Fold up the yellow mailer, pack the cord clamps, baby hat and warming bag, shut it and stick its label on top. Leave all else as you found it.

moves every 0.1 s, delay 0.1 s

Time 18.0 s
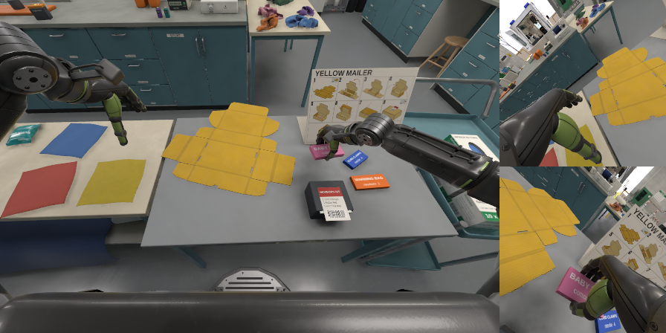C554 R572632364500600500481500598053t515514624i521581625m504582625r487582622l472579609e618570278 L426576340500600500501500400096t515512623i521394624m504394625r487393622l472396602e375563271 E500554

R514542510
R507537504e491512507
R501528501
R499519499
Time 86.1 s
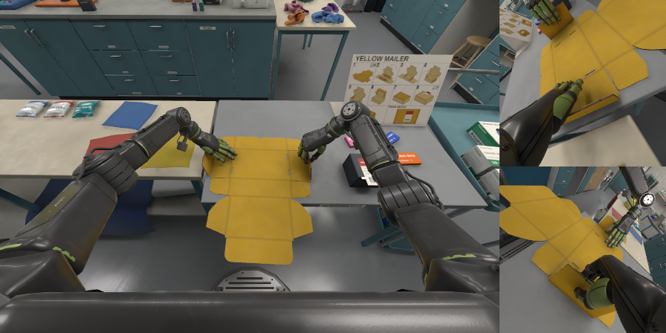C554 R557642361506600500400506495003t518538624i523559625m504554623r488552621l473554609e585595293 L454655373480598499403480487032t555396575i527356596m505342594r482354596l460378585e423583305 E500554

R489501500501505505500t498493500i499505500m500508501r500509500l500509500 Li500501502m496508511r500501501
R490501500501501506500t497491500i499505500m500508501r500511500l500512500 Lm496509511r500503503
R491501501500500506500t497492501i499504500m500506502r499508500 L499507497m496510512r500502501
R491502501500500507500t497492500i499505500m500506501r499507501l500507500 Lm496512513
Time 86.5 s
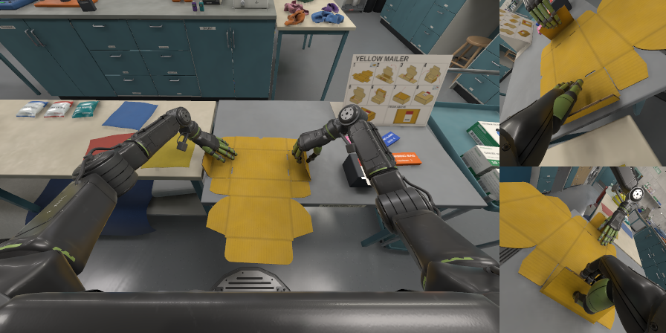C554 R552642361500600500400500502021t517528624i522564625m504563624r488563621l473566609e584598292 L454655373480598499403480488031t555396575i527356597m505343596r482356599l460378585e423583305 E500554

R491503501500500508500t497494500m500505501 Li500500499m496510512r500500498
R491505500500500508500t497495500i499504500m500505500r500505500l500504500 Lr500499498
R491506500500500508500i500503500r500503500 Lm496510512r500499497
R491508500500500508500t498498500i500503500m500504500r500504500l500503500 Lm496511513r500499497
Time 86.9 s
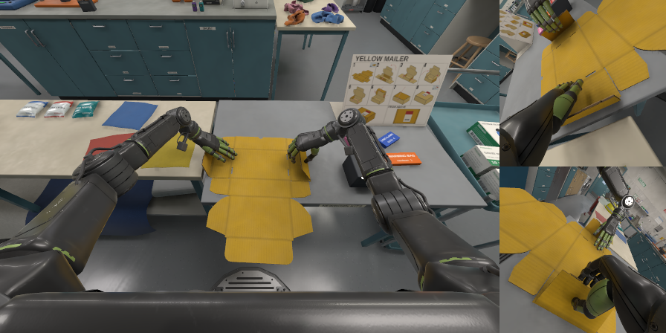C554 R548644362488599500401488502035t515519624i521569625m504569625r488570621l473572609e582599292 L455655373480598499403481488031t555396575i527357597m505343597r482357600l460378585e423583305 E500554

R491512501501500510500i500502500r500502500 Lm496512513r500499496
R491515501501500511500t499500500
R491516500500500507500t499502500 Lr500499496
R493511500500500503500 Lm496513514r500500499
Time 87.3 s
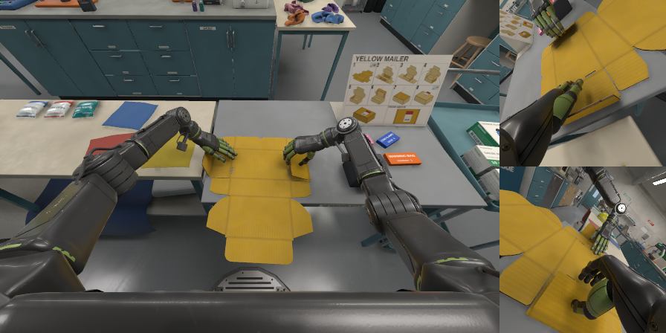C554 R544649362474597501403474502041t514516624i521572625m504572625r488573621l473574609e578600293 L455655373481598499403481488031t555396575i527357596m505343597r482356597l460378585e423583305 E500554

R506492496500503500500t500504500 Lr500499501
R521473491499506498500t500504500 Lm496514514r500499501
R528458486499508497500t501503500 Lm496515515r500500502
R525454481499508496500 Lm496515516
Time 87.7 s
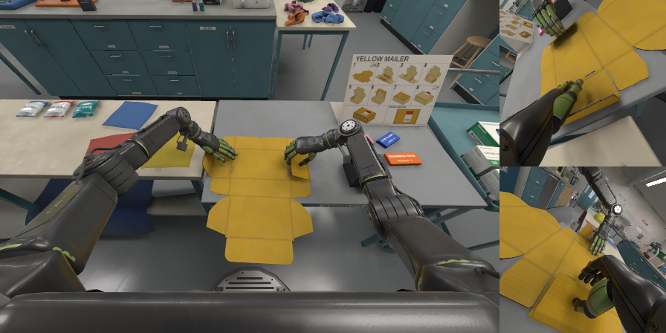C554 R549642360476597502403476508036t513521624i521572625m504573625r488573621l473574609e586602286 L455655373481598499403481488031t555396575i527357596m505343597r482354596l460378585e423583305 E500554

R522460474499508495500t501501500 Lm496514515
R520469469499508495500 Lm496515515r500499499
R520484462499506496500t501499500 Lm496517517
R521496457498504497500 Lr500499498
